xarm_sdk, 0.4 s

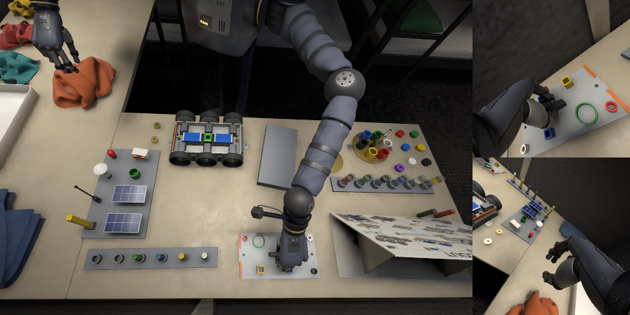R 482 -291 243, -1 0 -100, 91 42 0, 25, tips 15 27 124, 24 67 125, 6 67 125, -10 40 66, -21 39 59. L 687 499 23, 0 0 -100, -90 -44 0, 5, tips 15 -38 123, 22 -58 125, 9 -58 124, -9 -40 62, -21 -40 55. Base. Camera 806 360 744, -44 -14 -89, -41 91 6
right.set_servo_cartesian([481.8, -290.5, 242.7, -179.8, -0.4, 115.0])
right.set_gripper_position(224)
right.move_thumb(14.8, 27.0, 123.9)
right.move_index(23.7, 67.3, 125.0)
right.move_middle(6.3, 67.2, 125.1)
right.move_ring(-9.7, 39.8, 66.0)
right.move_little(-21.4, 38.8, 59.4)
left.set_servo_cartesian([687.4, 499.3, 23.5, -179.9, 0.0, -63.7])
left.set_gripper_position(48)
left.move_thumb(15.2, -37.6, 122.8)
left.move_index(22.3, -57.8, 124.6)
left.move_middle(8.8, -58.1, 123.8)
left.move_ring(-9.5, -40.5, 61.8)
left.move_little(-20.6, -39.5, 55.4)
base.move(0.0, 0.0, 0.0)

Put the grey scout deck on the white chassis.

right.set_servo_cartesian([481.5, -290.7, 242.8, -179.9, -0.4, 115.0])
right.set_gripper_position(221)
right.move_thumb(14.9, 27.3, 123.9)
right.move_index(23.7, 66.9, 125.0)
right.move_middle(6.2, 67.3, 125.1)
right.move_ring(-9.7, 39.9, 66.1)
right.move_little(-21.0, 39.2, 59.5)
left.set_servo_cartesian([687.6, 498.6, 31.7, -179.9, 0.0, -63.7])
left.set_gripper_position(0)
left.move_thumb(21.2, -77.1, 98.3)
left.move_index(19.1, -34.8, 112.9)
left.move_middle(4.3, -38.7, 112.5)
left.move_ring(-9.6, -41.4, 57.2)
left.move_little(-21.0, -40.7, 52.3)
